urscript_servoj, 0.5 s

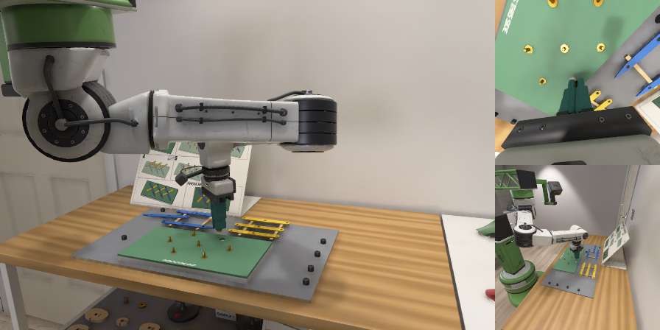R joints 55 86 -103 110 -99 79 -87, 727 4 67, 1 0 -100, 59 81 0, 5. Torso joints 413. Base. Camera -76 -484 461, 87 43 -25, 44 -90 -4
servoj([0.9581, 1.4937, -1.7980, 1.9264, -1.7296, 1.3813, -1.5178])
rq_move(242)
set_torso([0.413])
set_base([0.000, 0.000, 0.0000])

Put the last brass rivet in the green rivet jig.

servoj([0.9864, 1.4812, -1.8198, 1.9298, -1.7434, 1.3684, -1.5220])
rq_move(255)
set_base([0.000, 0.000, -0.0002])
